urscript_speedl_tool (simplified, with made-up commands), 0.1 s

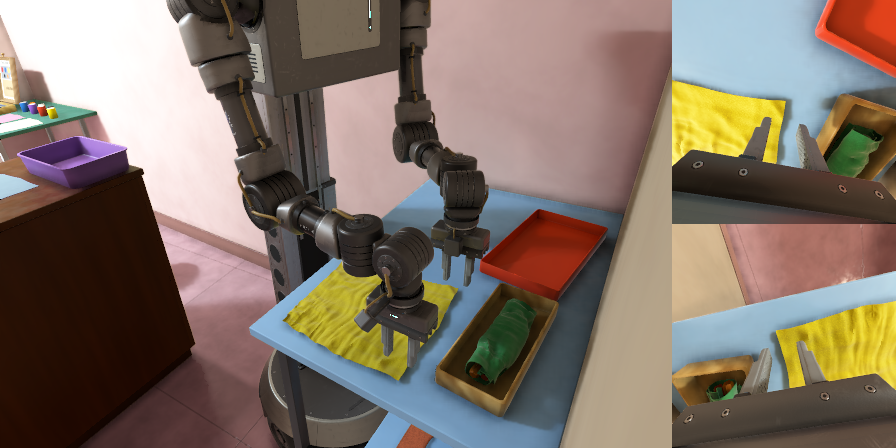R 76 569 532, -1 100 1, -82 -1 58, 36. L 228 567 741, 1 100 -5, 81 -3 -58, 36. Base. Camera 623, -3 49 87, 100 7 0

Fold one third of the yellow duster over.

right: speedl(in_tool([0.003, -0.001, 0.014, 0.00, 0.00, 0.00]), a=5)
right: rq_move(172)
left: speedl(in_tool([-0.002, -0.001, 0.019, 0.00, 0.00, 0.00]), a=5)
left: rq_move(172)
set_base([0.000, 0.000, 0.00])
